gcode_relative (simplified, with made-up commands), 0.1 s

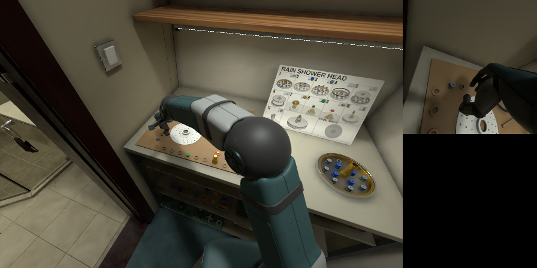R 486 491 61, 1 1 -100, 67 74 1, 13, tips 18 27 106, 17 67 108, 6 43 74. Base. Camera 19 193 581, 68 17 -72, 24 -97 0

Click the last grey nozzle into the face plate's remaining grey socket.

G91 G1 X-0.4 Y5.8 Z-3.7 A0.0 B0.0 C0.0 S13.3
